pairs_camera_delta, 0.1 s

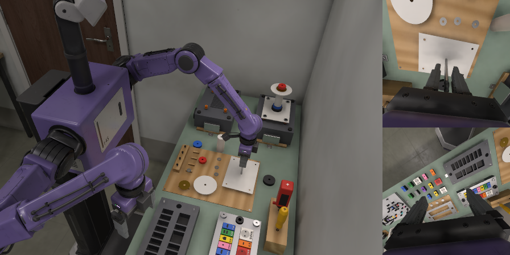R -140 231 820, -1 75 67, 55 -55 62, 94. L 223 143 1345, -1 75 67, 31 -63 71, 29. Base. Camera 1092, 1 -75 -66

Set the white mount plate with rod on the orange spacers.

L: position x=-1 y=-1 z=+1 rotation rx=+0.0 ry=+0.0 rz=+0.0 grip=-29 | base forward=+0 left=+0 turn_left=+0.0
